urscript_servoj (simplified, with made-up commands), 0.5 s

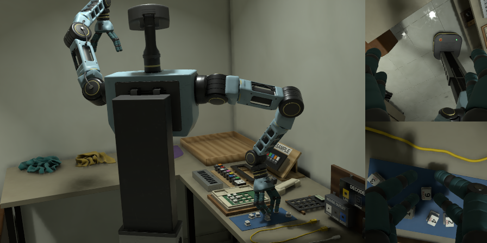R joints 55 76 -119 110 53 -60 -78, 187 -414 55, -28 -25 -93, -66 75 0, 21, tips 19 -19 131, 19 18 131, -19 18 131, -19 -18 131. L joints 153 30 -142 51 136 -115 96, 470 346 710, 0 0 -100, 0 -100 0, 112, tips 19 66 131, 19 -66 131, -19 -66 131, -19 66 131. Torso joints 885. Base. Camera -1552 -482 836, 95 22 -22, 22 -97 -6
right: servoj([0.9597, 1.3199, -2.0718, 1.9130, 0.9304, -1.0493, -1.3593])
right: rq_move(207)
right: set_thumb([0.019, -0.019, 0.131])
right: set_index([0.019, 0.018, 0.131])
right: set_middle([-0.019, 0.018, 0.131])
right: set_ring([-0.019, -0.018, 0.131])
left: servoj([2.6758, 0.5190, -2.4811, 0.8871, 2.3790, -2.0104, 1.6817])
left: rq_move(0)
left: set_thumb([0.019, 0.066, 0.131])
left: set_index([0.019, -0.066, 0.131])
left: set_middle([-0.019, -0.066, 0.131])
left: set_ring([-0.019, 0.066, 0.131])
set_torso([0.885])
set_base([0.000, 0.000, 0.0000])

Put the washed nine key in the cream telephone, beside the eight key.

right: servoj([0.9106, 1.2420, -2.0752, 1.8127, 0.9371, -0.9820, -1.3492])
right: rq_move(230)
right: set_thumb([0.019, -0.014, 0.131])
right: set_index([0.019, 0.013, 0.131])
right: set_middle([-0.019, 0.013, 0.131])
right: set_ring([-0.019, -0.014, 0.131])
left: servoj([2.6762, 0.5196, -2.4811, 0.8879, 2.3790, -2.0101, 1.6820])
set_base([0.000, 0.000, -0.0001])
